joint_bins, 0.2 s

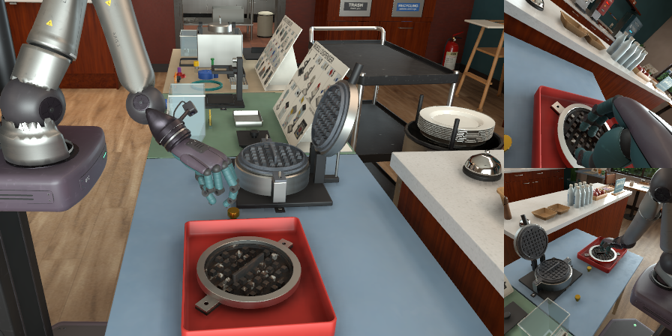R joints -56 32 -59 144 4 -24 34, 424 -50 116, 20 -10 -97, 87 -44 22, 24, tips 15 28 124, 24 66 125, 6 66 125, -10 40 66, -21 39 59. Torso joints 636. Base. Camera 468 -865 581, 2 90 -44, 100 -1 2

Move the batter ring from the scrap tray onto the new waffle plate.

149 163 149 130 140 103 152 62 128 128 128 128 128 128 128 128 128 128 128 128 128 128 128 128 128 128 128
